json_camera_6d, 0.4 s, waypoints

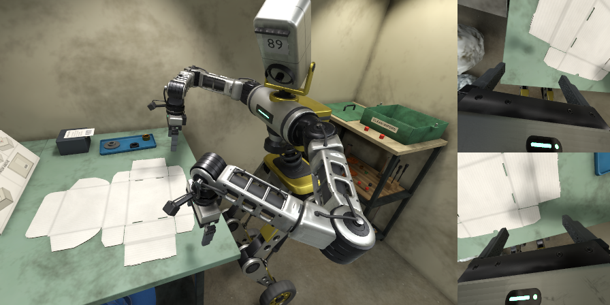R -229 -48 930, -20 86 48, -29 -52 80, 110. L -82 184 620, -19 70 68, -41 -69 60, 110. Base. Camera 599, 7 -85 -52
{"right": {"position": [-0.229, -0.048, 0.930], "rotation": [-0.935, -0.020, -0.353, -0.292, -0.518, 0.804], "gripper": 0.110}, "left": {"position": [-0.082, 0.184, 0.620], "rotation": [-0.893, 0.162, -0.420, -0.406, -0.693, 0.595], "gripper": 0.110}, "base": [0.000, 0.000, 0.000]}

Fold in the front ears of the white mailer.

{"right": {"position": [-0.229, -0.048, 0.930], "rotation": [-0.935, -0.020, -0.353, -0.292, -0.517, 0.805], "gripper": 0.110}, "left": {"position": [-0.125, 0.139, 0.641], "rotation": [-0.936, -0.023, -0.351, -0.289, -0.519, 0.804], "gripper": 0.110}, "base": [0.000, 0.000, 0.000]}
